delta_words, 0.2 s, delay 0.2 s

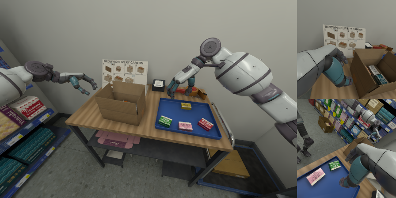R 179 328 461, 1 100 2, -97 2 -22, 72, tips 21 12 153, 30 104 155, 6 104 155. L -384 354 558, 63 77 -13, -20 0 -98, 55, tips 22 -21 153, 29 -96 154, 5 -96 154. Base. Camera 535, 0 61 79, 100 0 0

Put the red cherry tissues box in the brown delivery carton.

R right 88 down 40 near 31 tipnear 1 ccw 12 tipright 1 open 1t500500500i500500500m500500500 L right 0 close 1t500500500i500500500m500500500 B500500500
